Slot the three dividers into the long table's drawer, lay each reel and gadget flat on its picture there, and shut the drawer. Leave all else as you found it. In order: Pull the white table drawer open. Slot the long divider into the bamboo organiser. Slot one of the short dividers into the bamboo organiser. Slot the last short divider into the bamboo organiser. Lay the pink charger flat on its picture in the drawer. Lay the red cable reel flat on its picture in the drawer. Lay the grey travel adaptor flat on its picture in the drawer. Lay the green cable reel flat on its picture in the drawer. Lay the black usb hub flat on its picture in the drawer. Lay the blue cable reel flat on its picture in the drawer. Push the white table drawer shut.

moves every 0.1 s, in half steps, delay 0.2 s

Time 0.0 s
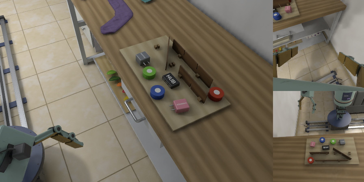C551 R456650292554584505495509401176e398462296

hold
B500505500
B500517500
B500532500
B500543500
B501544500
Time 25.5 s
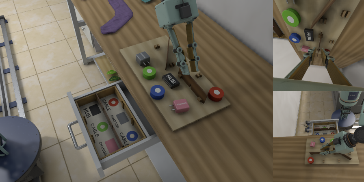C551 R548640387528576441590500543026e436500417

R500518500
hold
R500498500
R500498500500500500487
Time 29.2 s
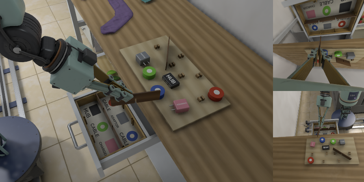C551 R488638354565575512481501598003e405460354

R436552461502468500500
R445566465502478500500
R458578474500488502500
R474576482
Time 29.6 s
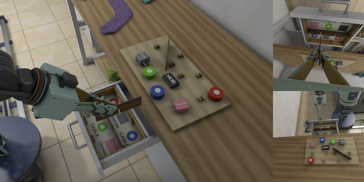C551 R474647346561575528457501590003e404466334

R487560491
R496536498
R500514500
hold
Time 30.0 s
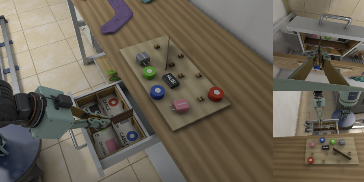C551 R469661343559575531454500589003e411479322

hold
hold
R500510500
R500518500
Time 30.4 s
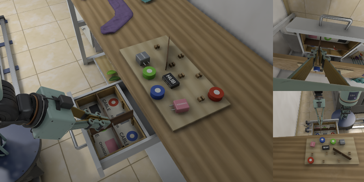C551 R470661343559575530454500589003e412480322

R500522500
R500520500
R500524500500502500500
R500534500
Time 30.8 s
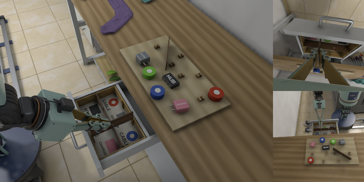C551 R469665343559575530454500589003e414483321

R500538500
R500540500
R500538500
R500532500
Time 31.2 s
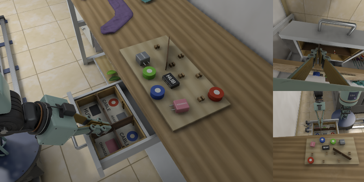C551 R469672343559575530455500589003e417489319

R500520500
R500512500
hold
hold
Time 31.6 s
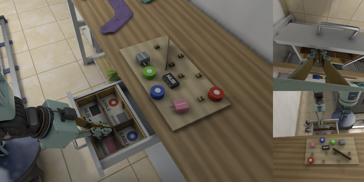C551 R469676343560574530455500589003e420495317

R500508500500500502520
R500504500
hold
hold
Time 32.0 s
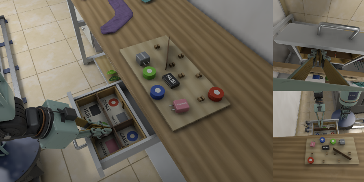C551 R469676343560574530455500589003e420495317

hold
hold
hold
hold
